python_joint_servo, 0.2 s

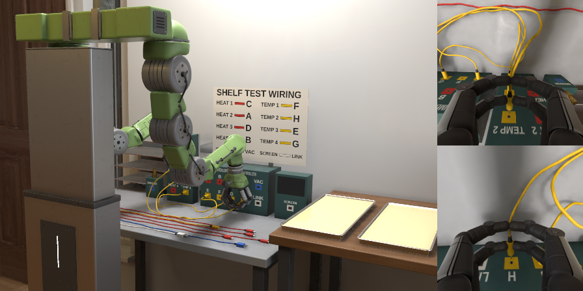R joints 2 7 14 84 139 121 48, 533 -215 835, 13 0 -99, 3 100 0, 0, tips 19 -7 131, 18 7 131, -18 11 129, -18 -11 130. L joints -18 1 50 67 120 145 49, 537 63 968, 12 0 -99, 1 100 0, 0, tips 18 7 130, 18 -6 130, -18 -11 130, -18 11 129. Torso joints 766. Base. Camera -1123 -1035 1351, 87 47 -14, 48 -88 1
right.servo_j([0.039, 0.125, 0.243, 1.465, 2.423, 2.106, 0.840])
right.gripper.move(0.000)
right.move_thumb(0.019, -0.007, 0.131)
right.move_index(0.018, 0.007, 0.131)
right.move_middle(-0.018, 0.011, 0.129)
right.move_ring(-0.018, -0.011, 0.130)
left.servo_j([-0.306, 0.021, 0.874, 1.165, 2.100, 2.523, 0.852])
left.gripper.move(0.000)
left.move_thumb(0.018, 0.007, 0.130)
left.move_index(0.018, -0.006, 0.130)
left.move_middle(-0.018, -0.011, 0.130)
left.move_ring(-0.018, 0.011, 0.129)
torso.move(0.766)
base.move(0.000, 0.000, 0.000)

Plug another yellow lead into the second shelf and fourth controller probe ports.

right.servo_j([0.038, 0.160, 0.232, 1.431, 2.431, 2.091, 0.850])
right.move_thumb(0.019, 0.003, 0.124)
right.move_index(0.018, -0.009, 0.121)
right.move_middle(-0.018, -0.003, 0.121)
right.move_ring(-0.018, 0.002, 0.122)
left.servo_j([-0.301, 0.059, 0.851, 1.141, 2.114, 2.507, 0.852])
left.move_thumb(0.018, -0.003, 0.124)
left.move_index(0.018, 0.009, 0.120)
left.move_middle(-0.018, 0.003, 0.122)
left.move_ring(-0.018, -0.003, 0.121)
